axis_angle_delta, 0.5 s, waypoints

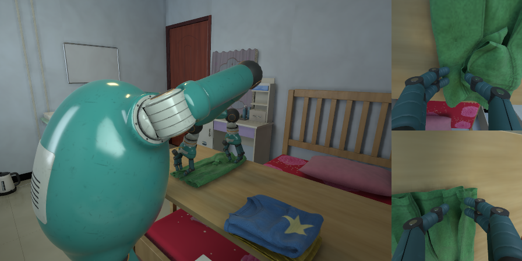R 316 50 855, -1 32 -95, -3 95 32, 27, tips 0 -23 145, 12 22 146, -12 22 147. L 602 -23 857, 14 0 -99, -3 100 0, 27, tips 0 23 145, 12 -21 147, -12 -21 147. Base. Camera -276 -666 1273, 66 71 -24, 73 -68 1

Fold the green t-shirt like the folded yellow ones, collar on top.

right position: 0.1 -3.4 -0.3; rotation: -1.00 -0.01 0.03 17.0; gripper: 2.8; thumb: 0.0 0.0 0.0; index: 0.0 0.0 0.0; middle: 0.0 0.0 0.0
left position: -0.2 -1.6 1.3; rotation: 0.23 -0.95 0.23 0.1; gripper: 2.7; thumb: 0.0 0.0 0.0; index: 0.0 0.0 0.0; middle: 0.0 0.0 0.0
base: 0.0 0.0 0.0
